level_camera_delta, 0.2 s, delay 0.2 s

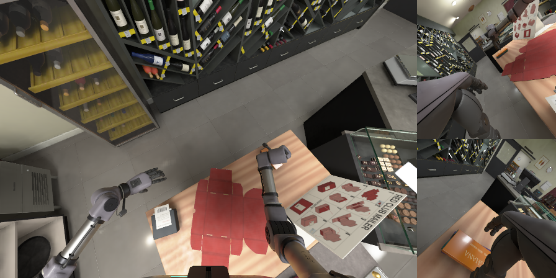R 408 820 259, 1 100 0, 85 0 52, 83, tips 15 -2 124, 25 95 126, 5 96 125, -11 40 66, -27 38 59. L -281 758 80, 20 97 14, -80 24 -56, 96, tips 15 12 123, 26 -105 124, 5 -106 125, -16 -106 122, -40 -102 103. Base. Head 0 66. Camera 1785, 0 91 41, 100 0 0

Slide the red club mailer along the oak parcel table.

R500500500500500500513t500470487i503532483m500527488r497548544l496525538 L500500500 B500500500 E500500
